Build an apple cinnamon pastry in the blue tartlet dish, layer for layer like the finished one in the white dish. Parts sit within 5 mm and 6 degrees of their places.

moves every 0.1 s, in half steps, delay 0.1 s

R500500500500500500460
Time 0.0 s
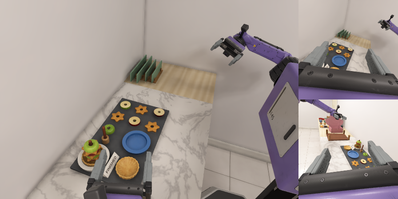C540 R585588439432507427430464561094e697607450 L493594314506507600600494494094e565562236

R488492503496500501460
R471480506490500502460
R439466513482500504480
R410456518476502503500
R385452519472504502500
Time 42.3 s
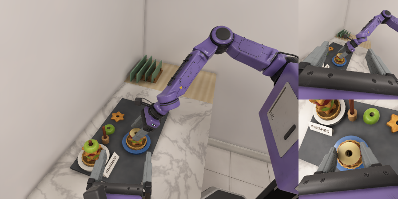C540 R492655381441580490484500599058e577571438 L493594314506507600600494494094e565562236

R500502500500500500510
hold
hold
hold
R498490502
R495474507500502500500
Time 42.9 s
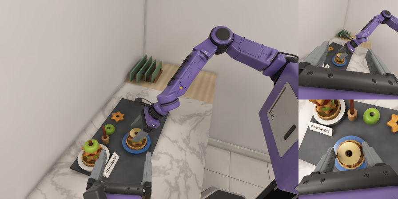C540 R492656381441580490484500599068e577571438 L493594314506507600600494494094e565562236

R482466529500510500500
R462474561500524500500
R447488585500534500500
R444502590500540502500
R449510585500540502500
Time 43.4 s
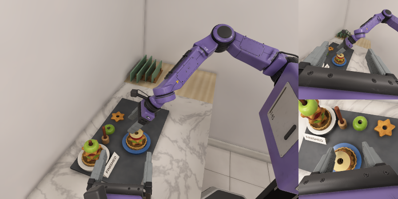C540 R485651393440580500500500600068e577570439 L493594314506507600600494494094e565562236

R452514580502542502500
R455518577502542502500
R455522575500542502500
R455532577500542502500
R454542580501540504500
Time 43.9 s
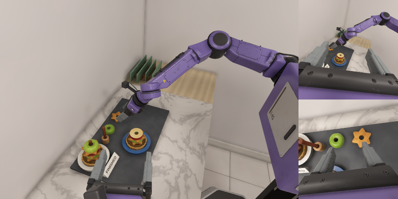C540 R474655411443580520533500594068e573578433 L493594314506507600600494494094e565562236

R459548566503534503500
R471544547502522502500
R485532524500512502500
R496516509500506502500
hold
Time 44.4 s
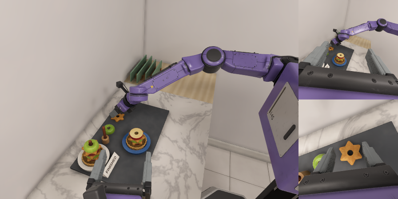C540 R466664423447579532552500586068e571589426 L493594314506507600600494494094e565562236

R500500500
hold
hold
R500512500
R500522500
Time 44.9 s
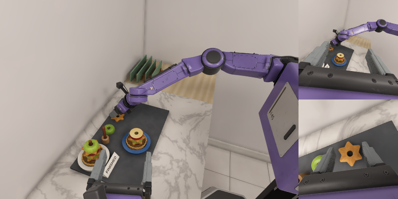C540 R466665423447579532552500585068e570590426 L493594314506507600600494494094e565562236

R500530500
R500528500500498500500
R500524502
R500516502
hold
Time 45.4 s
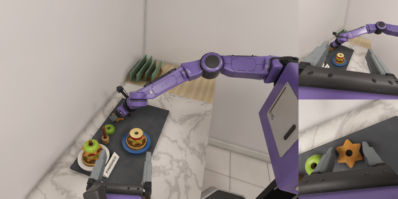C540 R466671423447579532551500586068e570594424 L493594314506507600600494494094e565562236

hold
hold
R500500500500500500497
R500500500500500500496
R502500500500500500497
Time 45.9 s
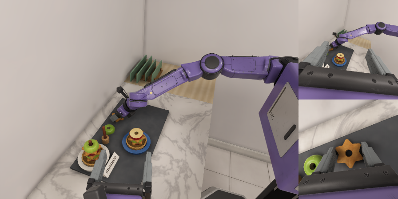C540 R466671423447579532551500586064e570594424 L493594314506507600600494494094e565562236

hold
R500500500500500500497
hold
R500500500500500500497
hold
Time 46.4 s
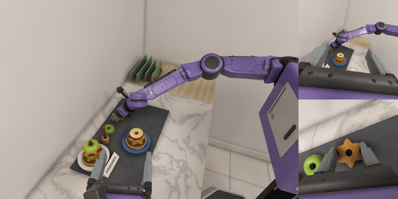C540 R466671423447579532551500586058e570594424 L493594314506507600600494494094e565562236

R500496500
R502478498500498500500
R505456493500494500497
R517432474500482500500
R530420450500470500500
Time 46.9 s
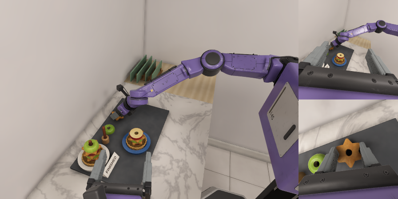C540 R467664421446579529547500588056e571588428 L493594314506507600600494494094e565562236

R541424432500460500500e523414550
R545438425500458500497e525428542
R548454420500456498500e523442532
R550464418500456498500
R553472415500456498500
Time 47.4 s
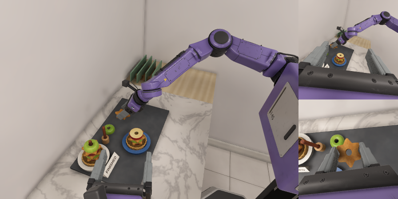C540 R478650404439578510516499599054e577571437 L493594314506507600600494494094e565562236

R555480414498456498500
R560488407498458498497
R562498407500462500500
R551508422500470500500
R534516448500480500500
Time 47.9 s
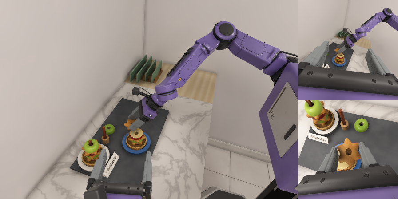C540 R491648384439578491485499599052e579567440 L493594314506507600600494494094e565562236

R517512474
hold
R502502498
R500500500500500498497
R500500500500500498496
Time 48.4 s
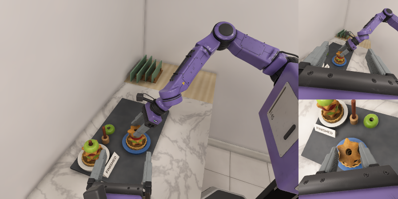C540 R493650381439579488481500598052e579567440 L493594314506507600600494494094e565562236

R500500500500500500508
R500500500500500500508
hold
hold
hold
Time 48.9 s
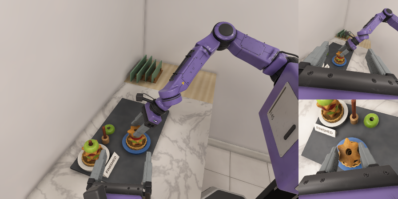C540 R493650381440579488481500598051e579567440 L493594314506507600600494494094e565562236

R502508502
R503516503
R503518503
R500512502
hold
R502502500
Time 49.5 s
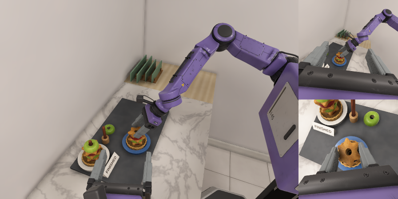C540 R493653381440579488481500598051e578569440 L493594314506507600600494494094e565562236

hold
hold
hold
R500500500500500500520
hold
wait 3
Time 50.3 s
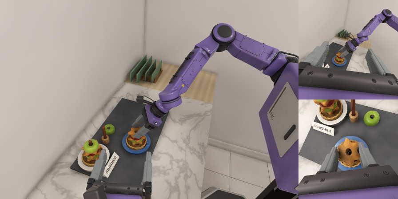C540 R493653381440579488481500598059e578569440 L493594314506507600600494494094e565562236

hold
R498490502
R495472503
R478452513
R452436525500502502500
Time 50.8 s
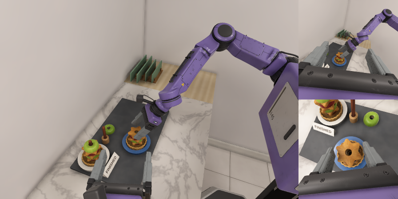C540 R493650382440579488481500598071e579567440 L493594314506507600600494494094e565562236

R427436540
R410446548
R403472552498502500500
R401500552498504500500
R410534548
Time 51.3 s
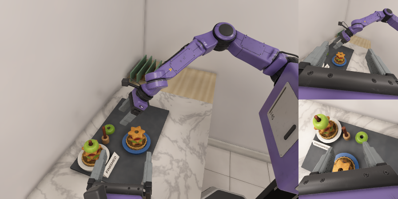C540 R474639391439579489482500598071e576571437 L493594314506507600600494494094e565562236

R423566541500504502500
R441590531
R460602523501504504500
R474594514
R487574507
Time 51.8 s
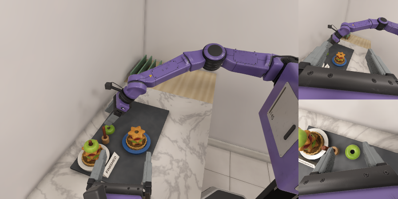C540 R459656399439578490485500599071e571591426 L493594314506507600600494494094e565562236

R495546503
R498522500
hold
hold
hold
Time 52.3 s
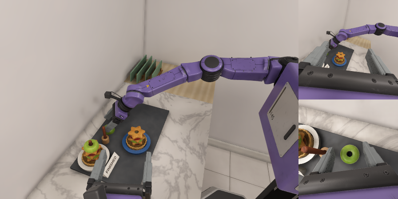C540 R458664400438578491485500599071e570596423 L493594314506507600600494494094e565562236

R500512500
R502524500
R502532500
R502530500
R500524500
R500516500
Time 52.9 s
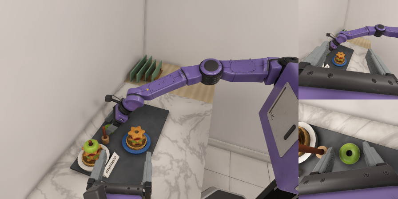C540 R458669400438578491485500599071e570600420 L493594314506507600600494494094e565562236

R500508500
hold
hold
hold
R500500500500500500483
hold
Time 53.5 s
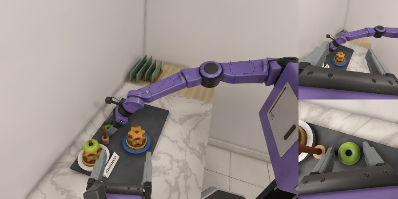C540 R458671400438578491485500599071e570601419 L493594314506507600600494494094e565562236

hold
hold
R500488500
R502470500
R509442496
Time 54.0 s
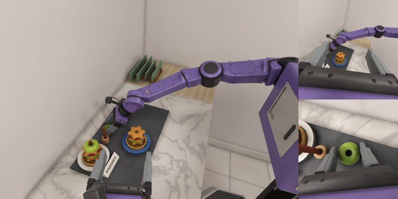C540 R458669399438578491485500599056e570599421 L493594314506507600600494494094e565562236

R528418486
R548406475
R570412464
R587430457
R596448451
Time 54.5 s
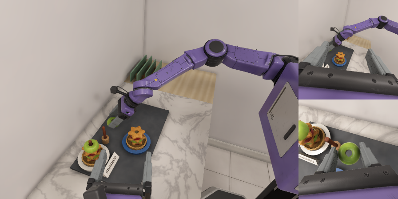C540 R470650393437577491485500599056e574578434 L493594314506507600600494494094e565562236

R601466445e528422525
R601482445e526436515
R588498452
R564512466
R539514479
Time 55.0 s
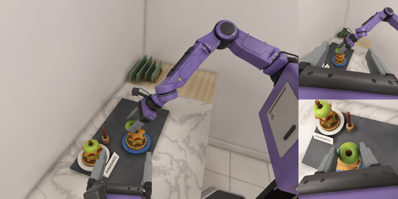C540 R490646382437577491485500599056e579565438 L493594314506507600600494494094e565562236

hold
R505504497
hold
hold
hold
R500508500
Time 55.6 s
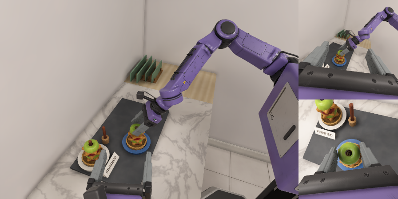C540 R493647381438578491485500599056e579565438 L493594314506507600600494494094e565562236

R500516500
R500518500
R500512500
R500506502
hold
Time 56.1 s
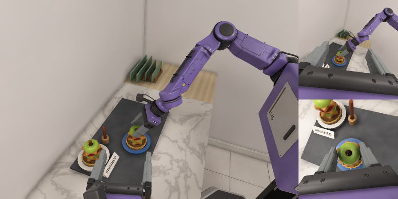C540 R492650381438578491485500599056e578566438 L493594314506507600600494494094e565562236

hold
hold
R500500500500500500514
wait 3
R500496500
R498482500
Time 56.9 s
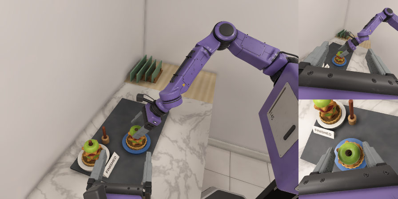C540 R493650381438578491485500599070e578566438 L493594314506507600600494494094e565562236

R488466501
R457460501
R423464504
R399474506500502500500
R389484506
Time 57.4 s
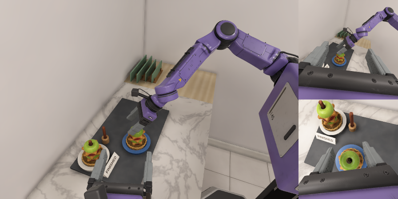C540 R483643382438578491485500599070e576567434 L493594314506507600600494494094e565562236

R389494506
R395502506
R419506505
R446508504
R472506502500502502500
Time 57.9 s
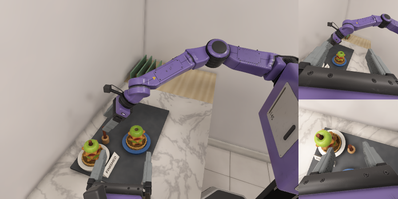C540 R460643383439578491486500599070e569582419 L493594314506507600600494494094e565562236

hold
hold
hold
hold
R498512500500500500462
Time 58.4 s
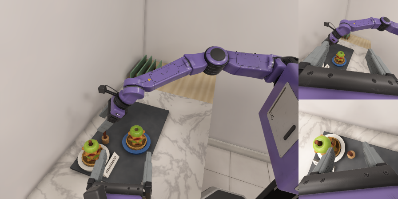C540 R458643383438578492487500599070e569583417 L493594314506507600600494494094e565562236

R498522500
R500532500
R500530500
R500522500
R500514500
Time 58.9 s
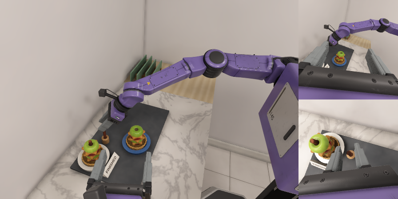C540 R458649383438578492487500599032e569587415 L493594314506507600600494494094e565562236

R500506500
hold
hold
R500500502500500500477
hold
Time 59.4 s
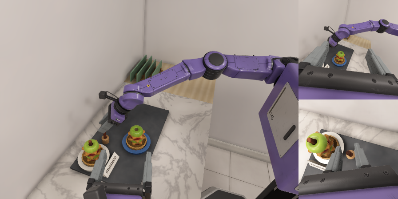C540 R458650383438578492487500599030e569588415 L493594314506507600600494494094e565562236

hold
hold
R500496500
R500480500500500500497
R502456500
R504422499
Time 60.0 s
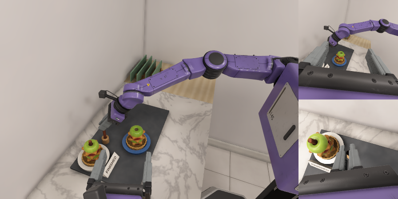C540 R457647383438578492487500599011e569586416 L493594314506507600600494494094e565562236

R510398500
R536396498
R569412497
R600434497
R614454498e555406574
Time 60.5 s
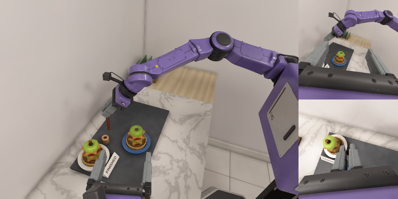C540 R468626382437578492487500599011e574567428 L493594314506507600600494494094e565562236

R620472497
R616486495
R591498495
R563506497
R532508497
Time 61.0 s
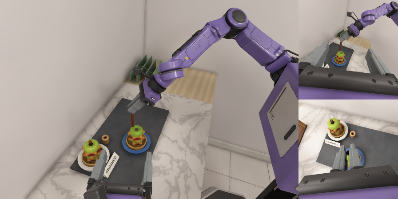C540 R491622381437577492487500599011e585553439 L493594314506507600600494494094e565562236

hold
hold
R502502500
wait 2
R500506500
R500514500
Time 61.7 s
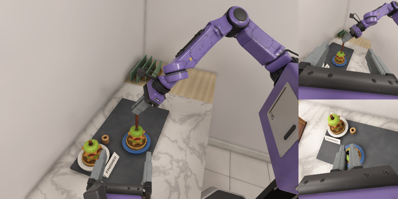C540 R493623381438578492487500599011e586553440 L493594314506507600600494494094e565562236

R500524498
R500532498
R500540500
R500548500
R500552500
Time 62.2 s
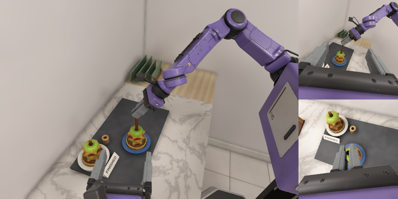C540 R493630381438578492487500599011e583556439 L493594314506507600600494494094e565562236

R500554500
R500550500
R502546500
R502536500
R500530502
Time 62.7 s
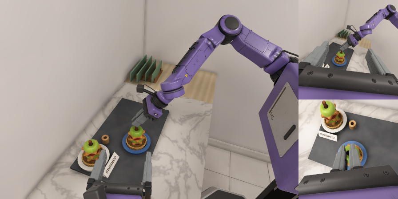C540 R493641381438578492487500599011e580561438 L493594314506507600600494494094e565562236

R500522502
R500516500
R500508500
hold
hold
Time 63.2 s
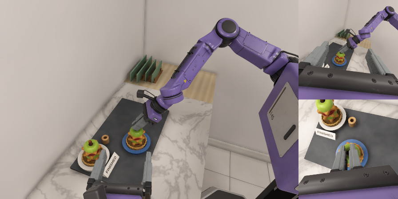C540 R493646381438578492487500599011e579563438 L493594314506507600600494494094e565562236

R500502500500500500540
R500502500500500500540
R500502500500500500540
R500502500500500500540
R500502500500500500540
R500500500500500500540
R500500500500500500540
R500498500500500500540
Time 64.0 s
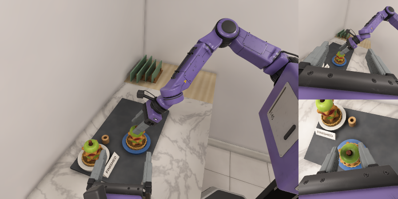C540 R493646381438578492487500599066e579563438 L493594314506507600600494494094e565562236

R500498500500500500518
hold
R500490500
R500476500
R510456508
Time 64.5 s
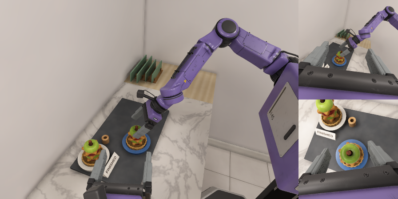C540 R493645381438578492487500599094e580562438 L493594314506507600600494494094e565562236

R529438520
R548434535e552448542
R563440546
R573456552
R575466553
